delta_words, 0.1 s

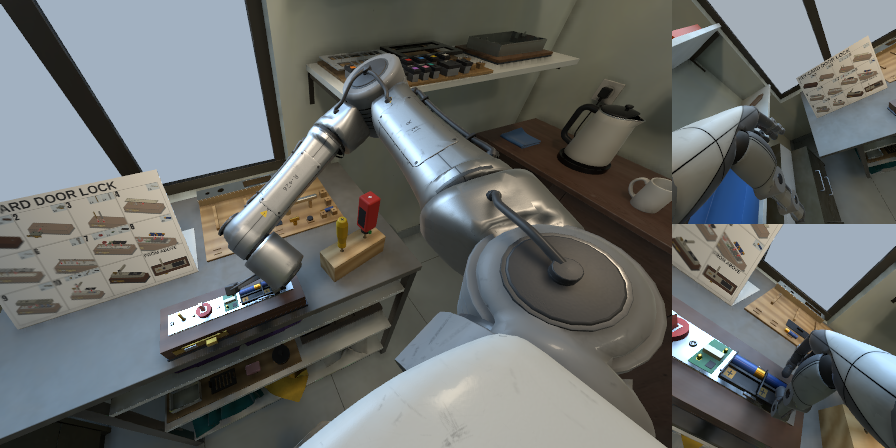R -160 578 365, 0 100 0, -39 0 92, 7, tips 17 34 122, 18 67 124, 7 48 76, -11 44 68. L -619 192 -129, 0 100 0, 63 0 -78, 104, tips 9 10 133, 25 -112 135, 7 -113 135, -11 -113 131. Base. Head -39 46. Camera 658, 0 72 70, 100 0 0

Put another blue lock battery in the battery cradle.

R up 9 open 1t499500500i500500500m500500502r500499503 L right 0 tipaway 0 B500500500
